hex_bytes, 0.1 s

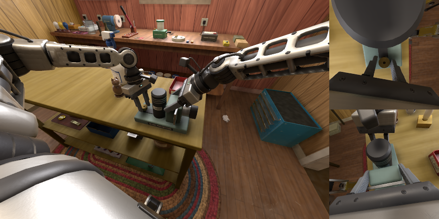R 25 285 329, -65 73 21, 30 0 95, 79. L -94 343 367, 17 98 -13, -59 0 -81, 37. Base. Head 27 45. Camera 1295, 0 71 71, 100 0 0

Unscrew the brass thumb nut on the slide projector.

80080080080080080058C7F87FB7FE77D7FEA46A98800800800800800
